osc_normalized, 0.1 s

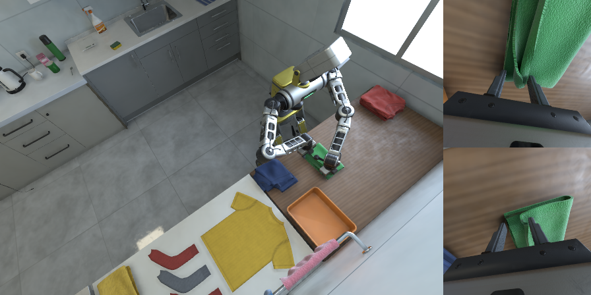R 307 -115 37, 9 22 -97, -1 98 22, 46. L 476 -104 37, 7 22 -97, -2 98 22, 46. Base. Camera 662 -808 1345, -49 17 -86, 54 83 -14

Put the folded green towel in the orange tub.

[-0.003, -0.009, 0.009, -0.022, 0.000, -0.004, 0.16, -0.001, -0.007, 0.012, -0.008, 0.006, 0.000, 0.17, 0.000, 0.000, 0.000]
